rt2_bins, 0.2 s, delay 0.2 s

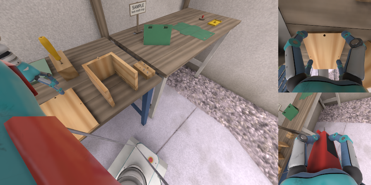R 378 -330 1023, 72 41 -56, -39 -43 -81, 34, tips 0 -24 122, 22 0 122, 0 23 122, -25 0 122. L 94 464 921, -2 -13 -99, 82 57 -9, 109, tips 0 61 124, 61 0 124, 0 -61 123, -62 0 123. Base. Head 35 55. Camera 134 41 1225, 47 33 -82, 57 -82 0

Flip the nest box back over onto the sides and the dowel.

0 128 128 128 128 128 128 216 128 128 128 128 128 128 128 128 128 128 128 128 128 128 124 128 128 128 34 128 128 128 128 128 128 128 128 128 128 128 128 128 128 128 128 128
